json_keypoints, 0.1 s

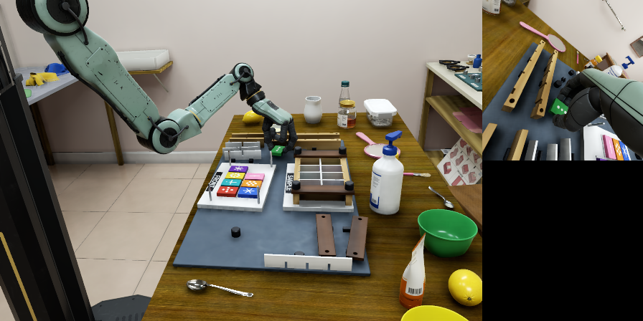R 624 220 45, -5 -7 -100, 82 -57 0, 34, tips 19 30 149, 31 83 150, 8 83 150, -13 49 78. Base. Camera 306 -961 577, 14 89 -43, 98 -19 -7
{"arm": {"points": [630.2, 228.4, 164.3, 602.1, 235.0, 44.7, 646.1, 204.3, 44.7], "thumb": [19.5, 30.3, 148.9], "index": [30.7, 83.2, 150.2], "middle": [7.9, 83.1, 150.2], "ring": [-13.2, 48.6, 77.7]}, "base": [0.0, 0.0, 0.000]}

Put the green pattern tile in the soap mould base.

{"arm": {"points": [625.3, 224.8, 199.7, 603.1, 225.7, 80.2, 636.3, 205.7, 80.2], "thumb": [19.8, 38.7, 147.4], "index": [30.7, 79.0, 149.1], "middle": [7.9, 79.3, 149.2], "ring": [-13.2, 48.6, 74.3]}, "base": [0.1, 0.0, 0.000]}
